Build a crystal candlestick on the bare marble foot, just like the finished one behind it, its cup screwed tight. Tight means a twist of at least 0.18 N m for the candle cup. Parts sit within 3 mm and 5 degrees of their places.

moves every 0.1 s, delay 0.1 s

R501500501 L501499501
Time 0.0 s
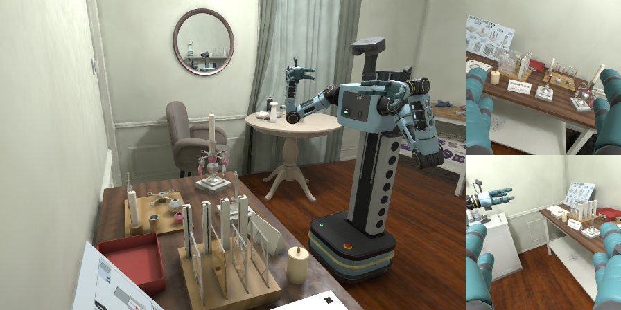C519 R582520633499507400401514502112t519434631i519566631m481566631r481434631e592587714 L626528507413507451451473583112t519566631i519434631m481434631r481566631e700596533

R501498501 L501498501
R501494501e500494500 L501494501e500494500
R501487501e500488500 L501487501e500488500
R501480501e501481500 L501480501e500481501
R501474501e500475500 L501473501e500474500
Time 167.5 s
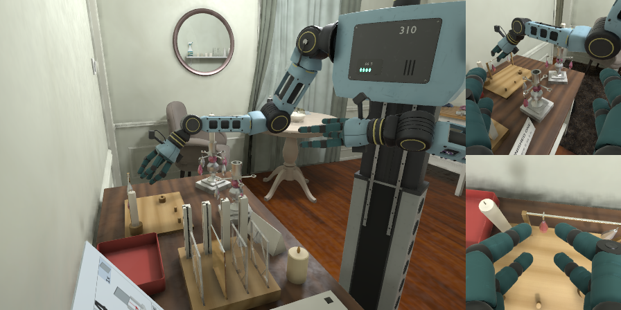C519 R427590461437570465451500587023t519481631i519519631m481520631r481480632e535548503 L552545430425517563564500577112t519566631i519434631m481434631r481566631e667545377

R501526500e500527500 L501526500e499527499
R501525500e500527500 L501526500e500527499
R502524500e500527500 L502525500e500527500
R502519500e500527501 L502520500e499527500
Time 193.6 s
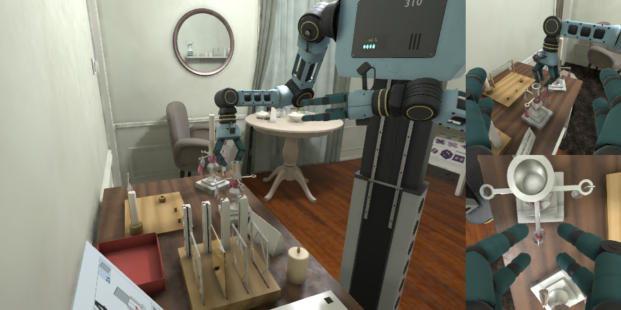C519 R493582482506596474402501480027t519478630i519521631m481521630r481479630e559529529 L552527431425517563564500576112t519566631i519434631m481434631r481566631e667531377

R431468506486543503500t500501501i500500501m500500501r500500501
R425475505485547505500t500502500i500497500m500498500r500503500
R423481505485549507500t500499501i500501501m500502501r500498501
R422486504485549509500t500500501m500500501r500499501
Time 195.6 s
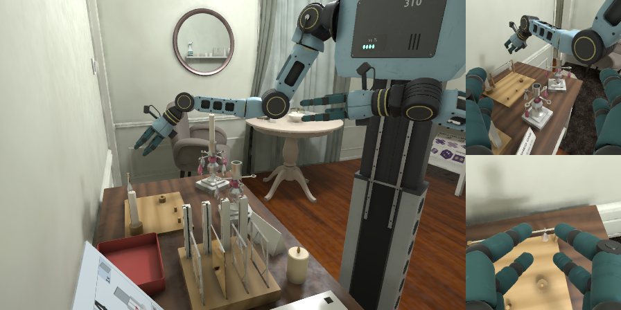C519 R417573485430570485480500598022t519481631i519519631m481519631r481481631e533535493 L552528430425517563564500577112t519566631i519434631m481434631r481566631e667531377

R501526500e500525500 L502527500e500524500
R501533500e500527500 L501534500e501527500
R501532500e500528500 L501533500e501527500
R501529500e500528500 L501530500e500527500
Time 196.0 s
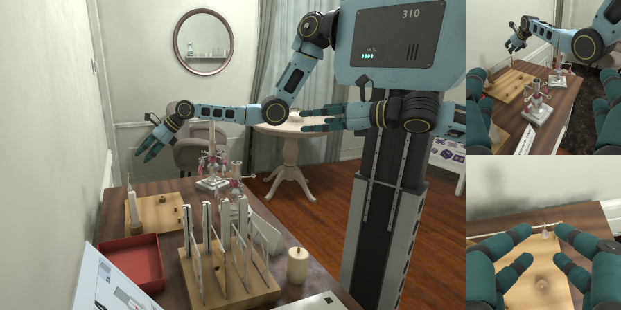C519 R417580485430570485480500598022t519481631i519519631m481519631r481481631e532541493 L552536430425517563564500577112t519566631i519434631m481434631r481566631e667537377

R502526500e500528500 L502527500e500528500
R502526500e500528500 L502527500e500528500
R502526500e500528499 L502526500e500528500
R501527500e500528499 L501527500e499528500
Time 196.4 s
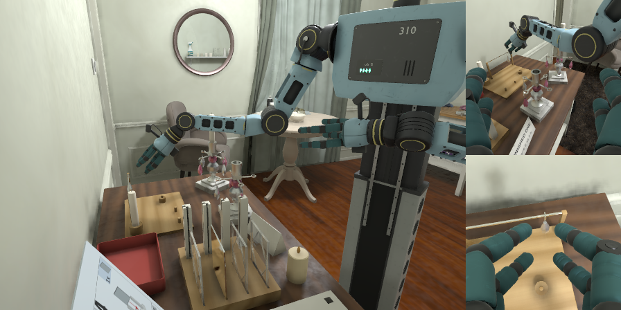C519 R417590485430570485480500598022t519481631i519519631m481519631r481481631e533550493 L552545430425517563564500577112t519566631i519434631m481434631r481566631e667546377

R501527500e500528499 L501527500e499528500
R501526500e500528500 L501526500e499528500
R501521501e500528500 L501522500e499528500
R501513500e500521500 L502514500e499522500
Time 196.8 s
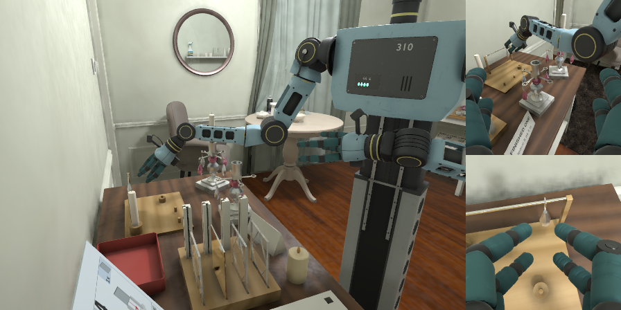C519 R417599485430570485480500598022t519481631i519519631m481519631r481481631e533559492 L552554430425517563564500577112t519566631i519434631m481434631r481566631e667555377

Le499512500
R501500500
hold
hold
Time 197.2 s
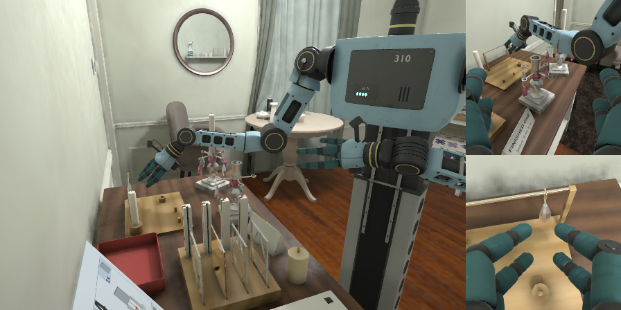C519 R417602485430570485480500598022t519481631i519519631m481519631r481481631e532565492 L552558430425517563564500577112t519566631i519434631m481434631r481566631e667561377

hold
R500501500
R496506499 L501500500
R490512499500501501500
R484517498
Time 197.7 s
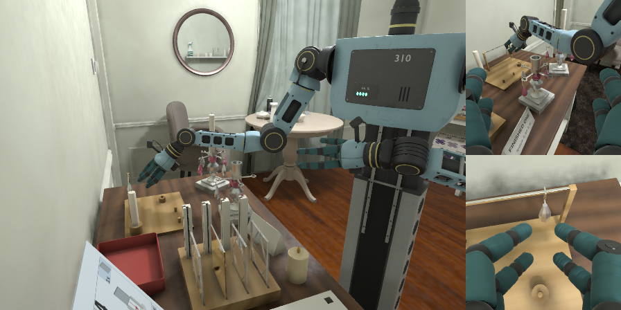C519 R416604485430570485480500598022t519481631i519519631m481519631r481481631e532564492 L552558430425517563564500577112t519566631i519434631m481434631r481566631e667561377

R482519497
R482518497
R484516497
R488512498
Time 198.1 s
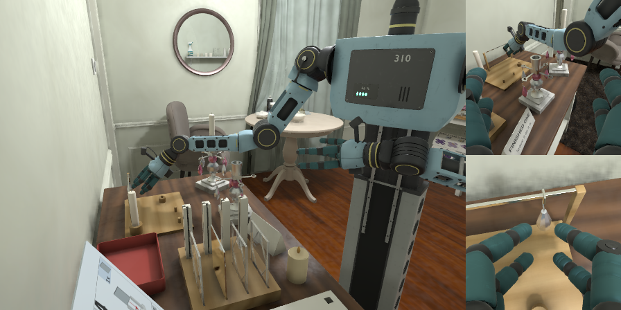C519 R410610484429569486481500598022t519481631i519519631m481519631r481481631e526561491 L552558430425518563564500577112t519566631i519434631m481434631r481566631e667561377

R491509498
hold
hold
hold
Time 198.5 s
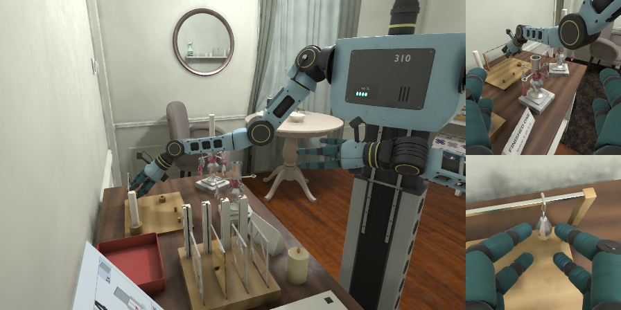C519 R407613484429569486481500598022t519481631i519519631m481519631r481481631e521558491 L552558430425518563564500577112t519566631i519434631m481434631r481566631e667561377

hold
Rt500503499i500496499m500495499r500505499
Rt500512496i500483494m500482493r500518493
Rt500505499i500494498m500493498r500507498
Rt500512495i500482492m500482492r500518492
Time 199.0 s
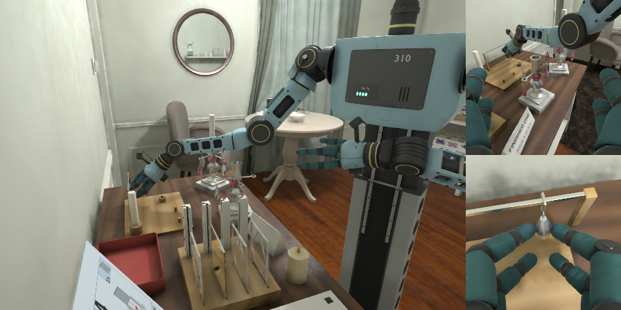C519 R407613484429569486481500598012t519486630i519514630m481508628r481491628e521557490 L552558430425518563564500577112t519566631i519434631m481434631r481566631e667561377

Rt500513494i500480490m500485492r500516492
Rt500512495i500481492m500487494r500513494
Ri500483493m500490495
Rt500510496i500484493m500491496r500509496
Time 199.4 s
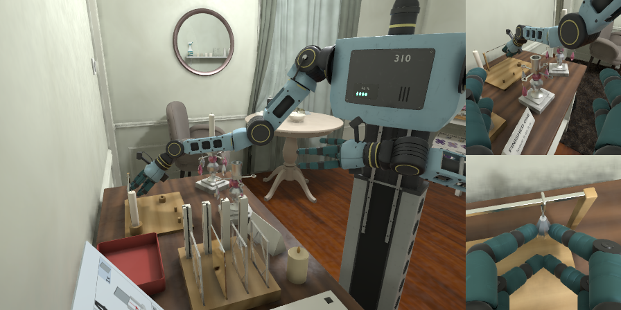C519 R407613484429569486481500598010t519487629i519513629m481505627r481494627e521557490 L552558430425518563564500577112t519566631i519434631m481434631r481566631e667561377

Rt500510497i500485494m500492497
Rt500509497i500486494m500493497r500507497
Rt500508497i500487495
Rt500507498i500488496m500495498r500505498
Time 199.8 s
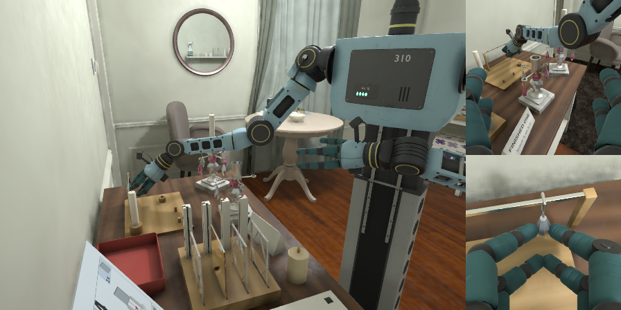C519 R407613484429569486481500598010t519487630i519513630m481506628r481494627e521557490 L552558430425517563564500577112t519566631i519434631m481434631r481566631e667561377

Rt500505498i500491497m500498499r500502499
R501496500t500504499i500492498m500499500r500501500
R501493500t500504499i500494498m500501500r500500501
R501491500501500499500t500503499i500495498r500499500
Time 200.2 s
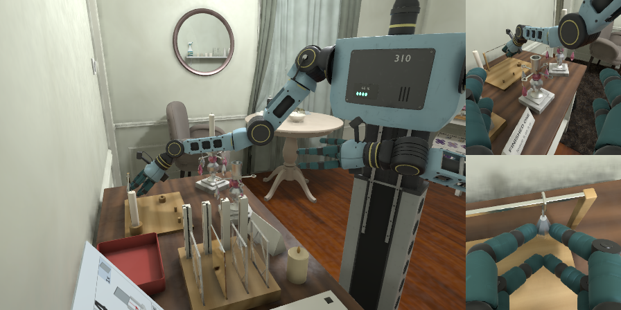C519 R407613484429569486481500598011t519486630i519513630m481506628r481493628e521557490 L552558430425517563564500577112t519566631i519434631m481434631r481566631e667561377

R501490500501500497500t500503499m500502500r500499500
R500491499503500493500t500502500i500497499m500502501r500498501
R500493499504500489500m500503501r500497501
R500496499505500486500t500503500i500495499m500500501r500499501
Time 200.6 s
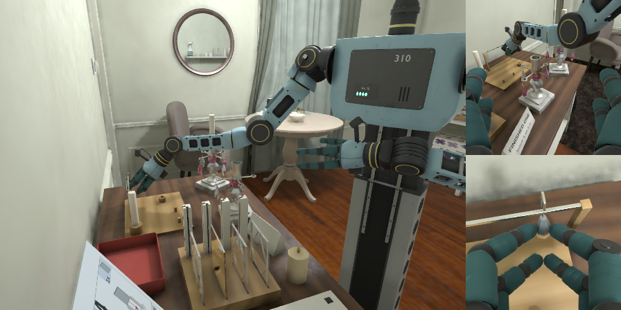C519 R407610483432572487481499598012t519486631i519514630m481508628r481491629e520557490 L552558430425517563564500577112t519566631i519434631m481434631r481566631e667561377

R500498500505500486500t500503499i500496499m500500501
R501503500504500490500i500497499m500501501r500499501
R501507501502500494500t500502499i500498499m500502501r500498501
R502510501t500501500
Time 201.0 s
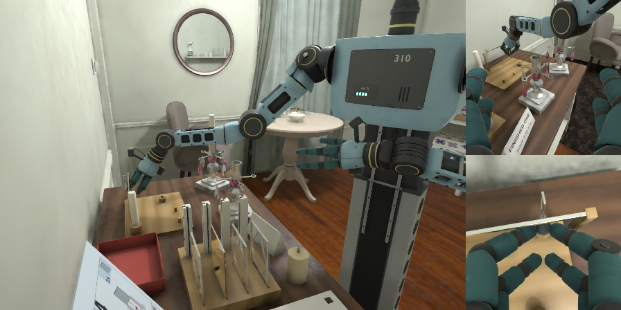C519 R407611483443582492480496598012t519486631i519514631m481509630r481490630e514552489 L552558430425517563564500577112t519566631i519434631m481434631r481566631e667561377

R503510501i500498500m500502501r500498501
R506508501i500499500m500502501
R509504502
R512501504r500498500
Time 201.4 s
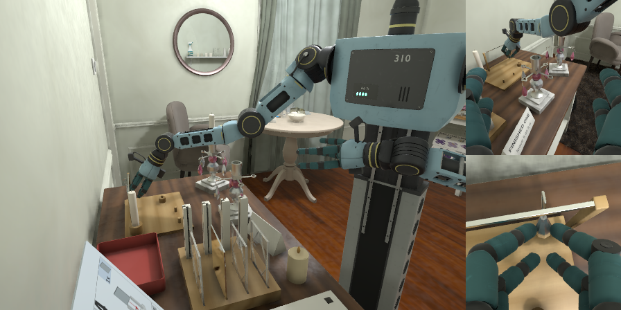C519 R407614484444582492480496598013t519486631i519515631m481511630r481488631e512550489 L552558430425518563564500577112t519566631i519434631m481434631r481566631e667561377

R516499505t500500499m500501500
R519497507
R522494507m500501500
R523486508t500501500
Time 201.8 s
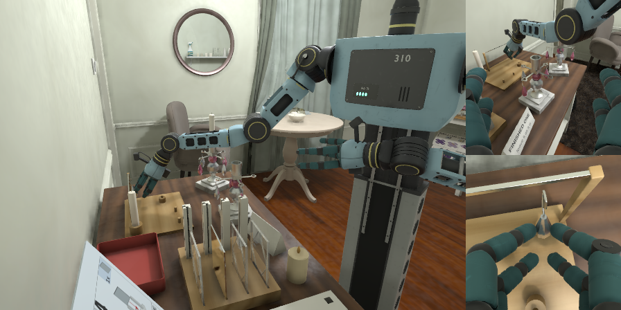C519 R412614485444582492480496598013t519485631i519515631m481512631r481487631e518555490 L552558430425518563564500576112t519566631i519434631m481434631r481566631e667561377

R525477508t500503500i500496498m500498499r500503499
R529469506500498501500t500504499i500494497m500495498r500505498
R534463503500494501500i500494498m500496499r500504499
R544458497499489502500t500502499i500497499m500498500r500502500
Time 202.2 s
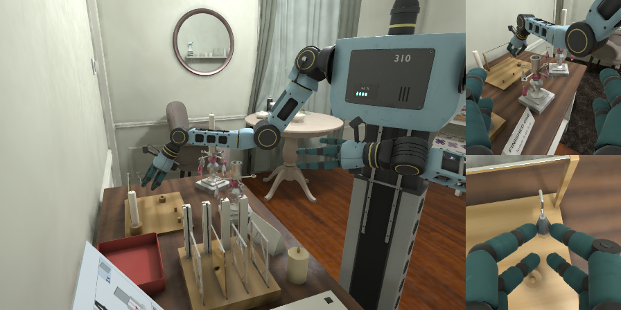C519 R420607488444582491479496598011t519486631i519513630m481510630r481489630e527561492 L552558430425517563564500576112t519566631i519434631m481434631r481566631e667561377

R552453492499484503500t500501500m500501501r500499501
R559451489498480504500i500498500m500502501r500498501e545515520
R563451487497476504500i500499500m500502501r500498501
R565454486496473504500m500503500r500498500
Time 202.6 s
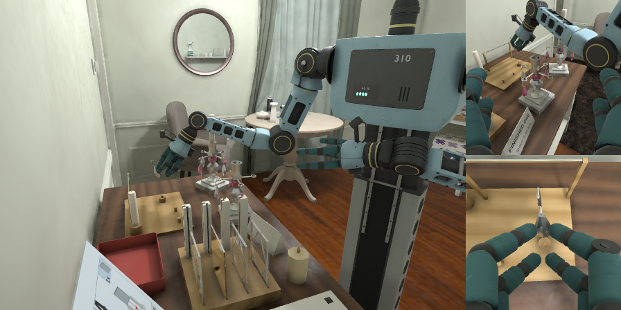C519 R439590485443579478460496592009t519487631i519512630m481510630r481489630e544568499 L552558430425517564564500576112t519566631i519434631m481434631r481566631e667561377

R567457486495470504500t500498501i500502501m500504501r500496501
R569461485494467504500
R571465485493464504500
R573470485492461504500
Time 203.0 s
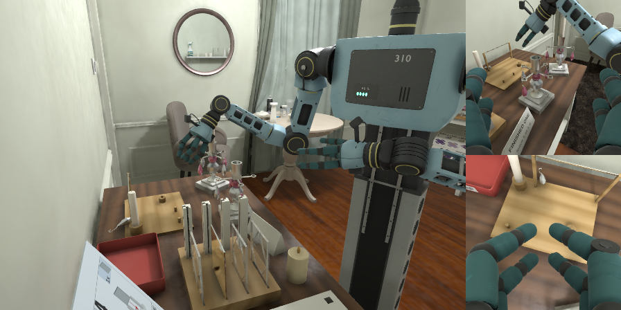C519 R461577480450575456432498573013t519485632i519514631m481514631r481486631e557569506 L552558430425517563564500576112t519566631i519434631m481434631r481566631e667561377

R573474485491459504500m500501500
R572478485491458503500
R569483485491457503500e524489528
R562490486491460502500e522483537
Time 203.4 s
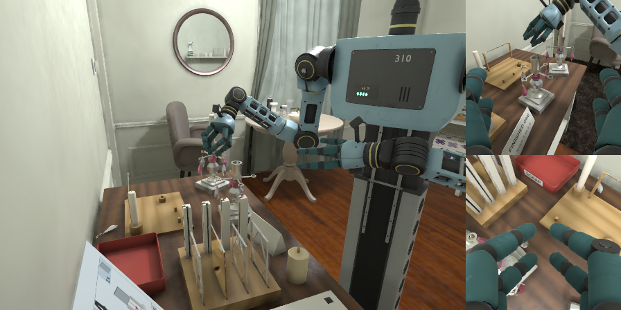C519 R482570476469569434409499542013t519485632i519514631m481514631r481485631e566568510 L552558430425517563564500576112t519566631i519434631m481434631r481566631e667561377

R553498489492465500500e519479542
R537509492493476499500e516480535
R522516496495485499500e512487522
R510515498
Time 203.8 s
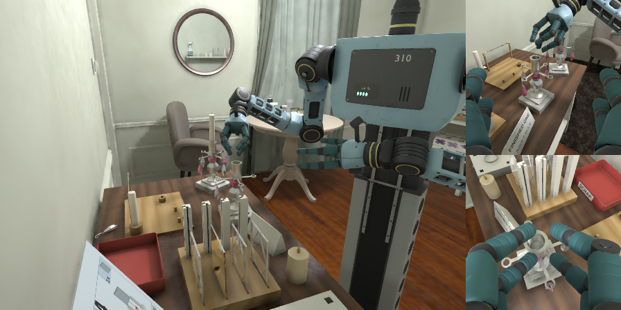C519 R499571472495563422400500506013t519485632i519514631m481515631r481485631e574562523 L552558430425517563564500576112t519566631i519434631m481434631r481566631e667561377

R504509499
hold
hold
hold
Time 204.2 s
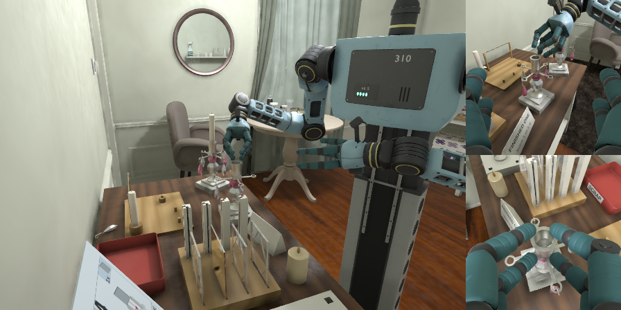C519 R500573472497562421400500504013t519485632i519514631m481515631r481485631e575561524 L552558430425517563564500577112t519566631i519434631m481434631r481566631e667561377

R501499500
R501495500e499495500 L501495500e500495500
R501487500e499487500 L501487500e500487500
R500477500e499479501 L501477500e500479499
R501469500e498474501 L501470500e499474499
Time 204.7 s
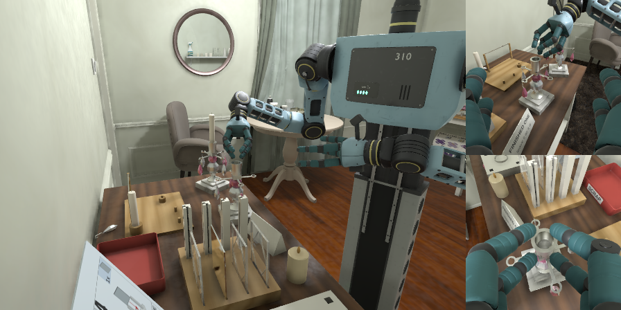C519 R500570472497562421400500504013t519485632i519514631m481515631r481485631e574558524 L552555430425517563564500577112t519566631i519434631m481434631r481566631e667558377

R501467500e498472501 L501468500e499473499
R501469500e499472501 L501469500e499473500
R501471500e499473500 L501471500e500473500
R501476500e501473499 L501476500e501473500
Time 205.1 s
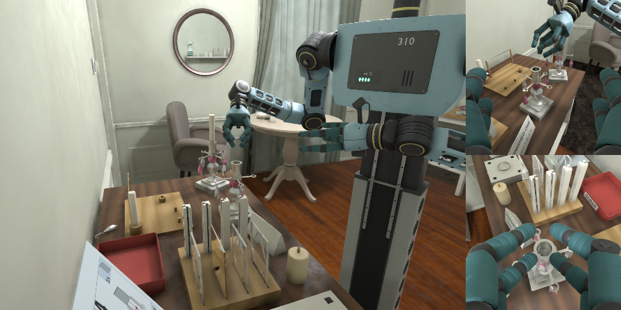C519 R500560472497562421400500504013t519485632i519514631m481515631r481485631e574549524 L552544430425518563564500576112t519566631i519434631m481434631r481566631e667549377

R501483500e502477498 L500484500e501477501
Le501485501
hold
hold
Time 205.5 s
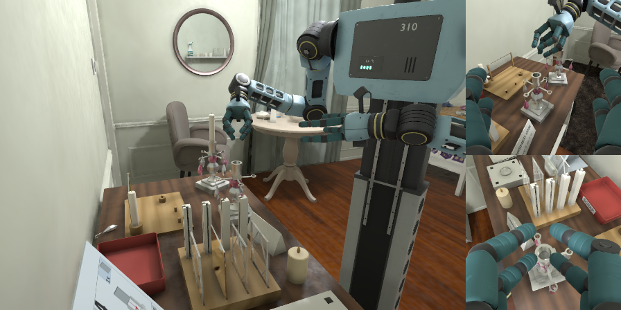C519 R500556472497562421400500504013t519485632i519514631m481515631r481485631e574544524 L552541430425517563564500577112t519566631i519434631m481434631r481566631e667543377

L501499500
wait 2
B500500501
B499498509
B498495521
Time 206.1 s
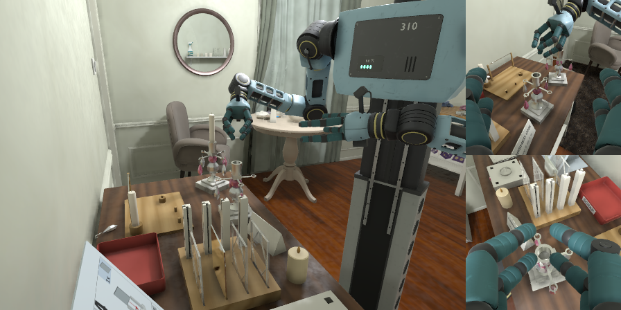C519 R500555471498562421400500503013t519485632i519514631m481515631r481485631e574543524 L552540430424517563564500577112t519566631i519434631m481434631r481566631e668543378

B497491536
B496488548
B495486560
B494484568
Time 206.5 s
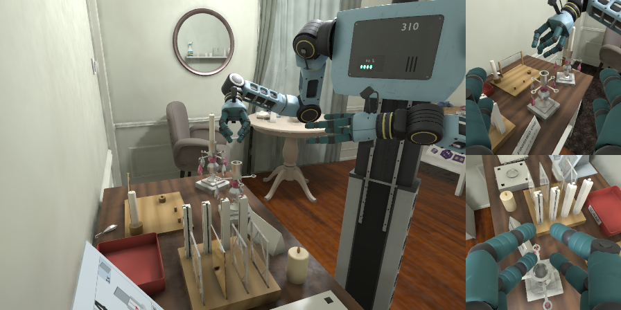C519 R498555463506562422400500492013t519485632i519514631m481515631r481485631e567543523 L554540427418517555555500583112t519566631i519434631m481434631r481566631e673543385

B493482575
B493481578
B494481580
B494481579
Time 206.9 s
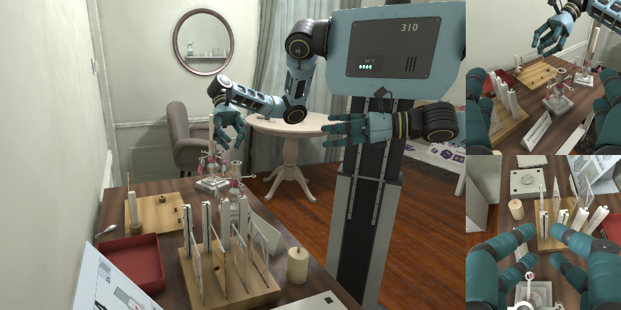C519 R497555444523562425404500471013t519485632i519514631m481515631r481485631e552543518 L560540422408517536536500593112t519566631i519434631m481434631r481566631e684543405

B494482575
B494484568
B495486559
B495488548
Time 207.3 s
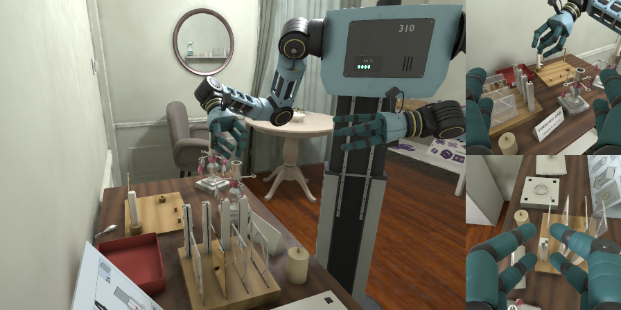C519 R499556427538562431412500452013t519485632i519514631m481515631r481485631e538543510 L565540417403518516516500599112t519566631i519434631m481434631r481566631e691543428

B497491535
B498495521
hold
B499500502
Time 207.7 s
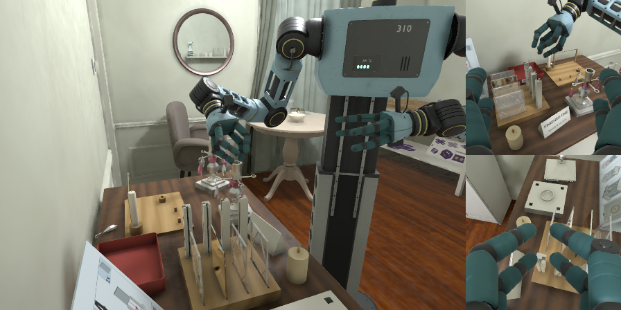C519 R501556419544562435417500444013t519485632i519514631m481515631r481485631e531543505 L567540416402518507507500600112t519566631i519434631m481434631r481566631e692543439

B500500502
B500499504
B500498506
B499498507
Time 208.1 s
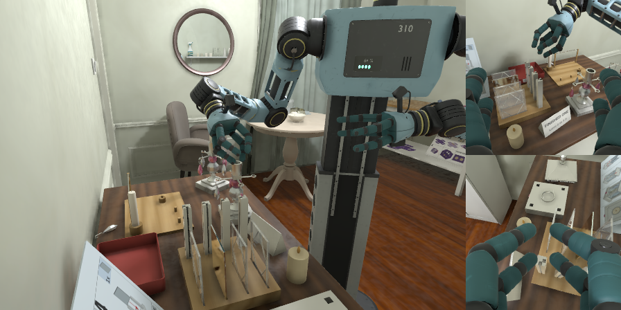C519 R502555418544562435417500444013t519485632i519514631m481515631r481485631e531543504 L568540416402517506507500600112t519566631i519434631m481434631r481566631e692543440

B499498509
B499498510
B499497512
B499497513
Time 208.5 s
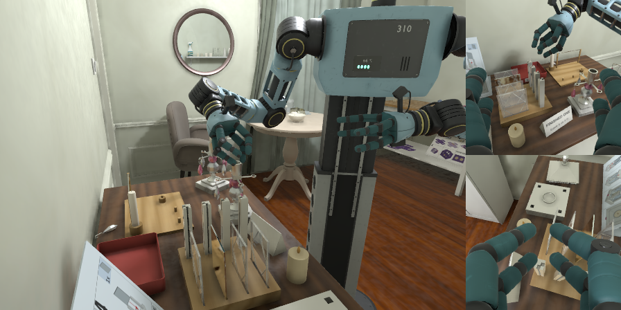C519 R502555416546562436419500441013t519485632i519514631m481515631r481485631e529543502 L569540415402517503503500600112t519566631i519434631m481434631r481566631e692543444

R500500500 B498497514
B498497515
B498496516
B499496516
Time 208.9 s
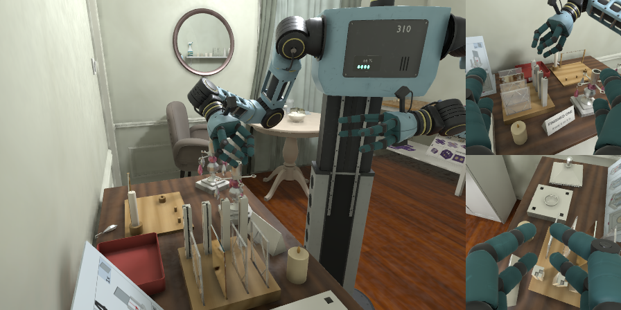C519 R504555413549562438422500438013t519485632i519514631m481515631r481485631e526543500 L571540415402517499499500600112t519566631i519434631m481434631r481566631e692543449

B499496517
B498496518
B498495519
B498495519
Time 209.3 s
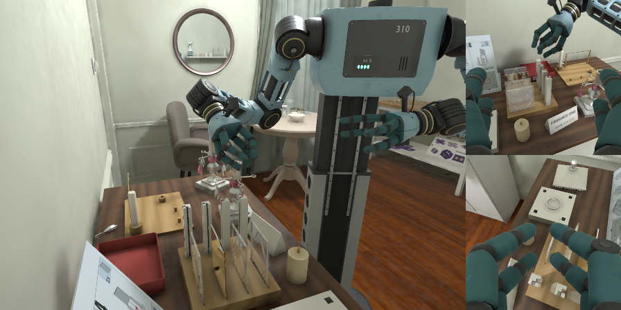C519 R505556409552562441424500434013t519485632i519514631m481515631r481485631e525543498 L572540414402517495495500600112t519566631i519434631m481434631r481566631e692543453

B498496518
B498496518
B499496518
B499495519
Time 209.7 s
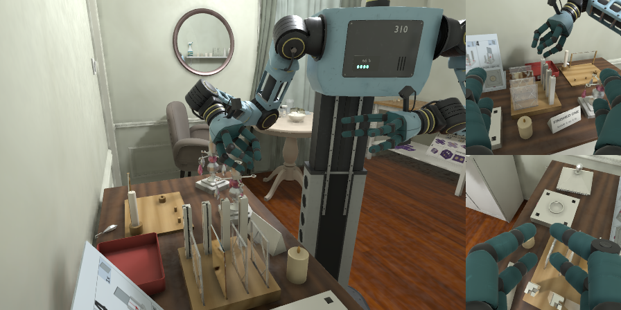C519 R508555405555562444429500430013t519485632i519514631m481515631r481485631e521543494 L574540414402517489489500599112t519566631i519434631m481434631r481566631e691543460

B498496518
B498496517
B498496516
B499496516
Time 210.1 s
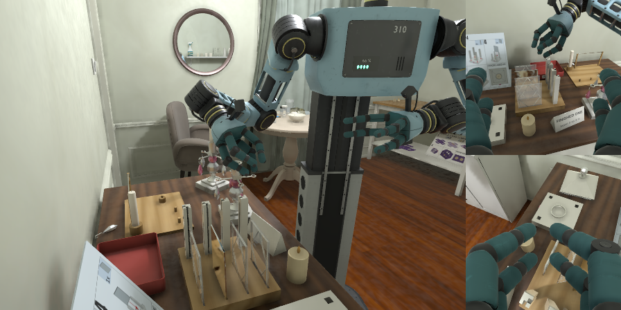C519 R510556401558562446432500427013t519485632i519514631m481515631r481485631e520543492 L575540413403517485484500599112t519566631i519434631m481434631r481566631e691543464

B499497515
B499497513
B498497512
B499497511
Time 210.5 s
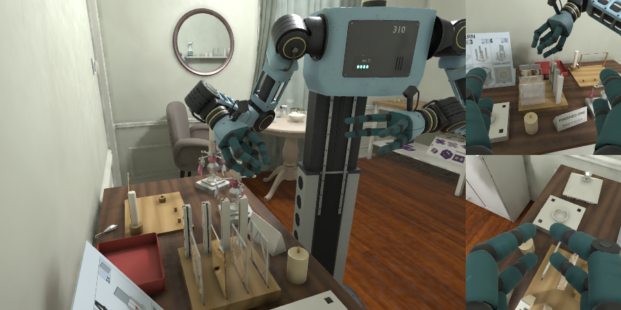C519 R512556398560562449435500424013t519485632i519514631m481515631r481485631e518543489 L577540413403517481480500598112t519566631i519434631m481434631r481566631e690543469

B499498510
B499498508
B499499506
B500499505
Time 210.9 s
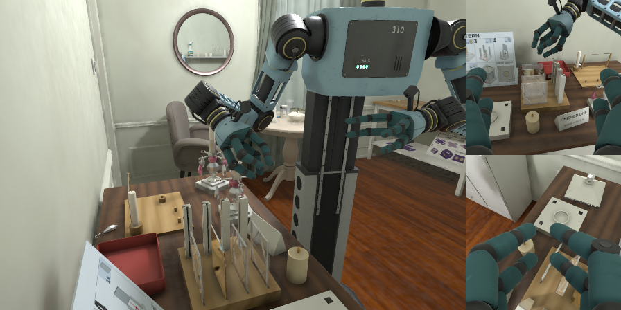C519 R513556396561562450437500423013t519485632i519514631m481515631r481485631e516543487 L578540413404517478478500598112t519566631i519434631m481434631r481566631e689543472

B500499504
hold
hold
hold
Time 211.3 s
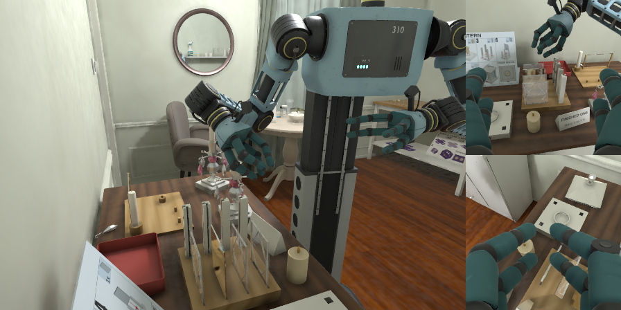C519 R513556396562562451437500422013t519485632i519514631m481515631r481485631e516543486 L578540413404517477477500597112t519566631i519434631m481434631r481566631e689543473

hold
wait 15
R488498506501504502500t500494500i500507500m500506500r500494500
R474497513503509503500
R455495521506516506500m500506500
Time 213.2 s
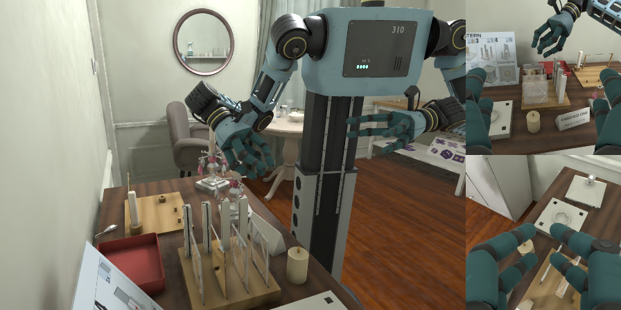C519 R513555396561562451437500422015t519484632i519515631m481515631r481485631e516543486 L578540413404517477477500597112t519566631i519434631m481434631r481566631e689543473

R442495528508520507500r500497500
R433494531509523508500
R429494533510524508500
R427493533511525507500
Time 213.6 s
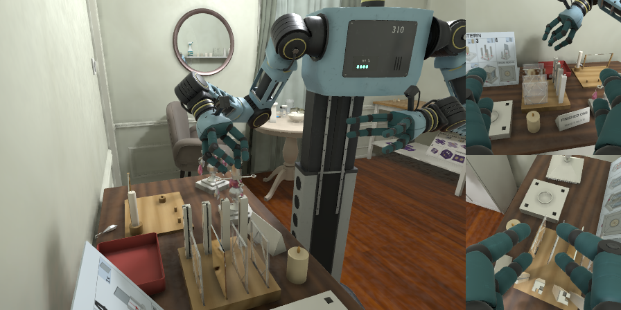C519 R496554403546569445423501436026t519479632i519521631m481521631r481479631e514540491 L578540413404517477477500597112t519566631i519434631m481434631r481566631e689543473

R426493533511526507500
R426493533512526506500
R426493533512526505500
R426493532513526505500
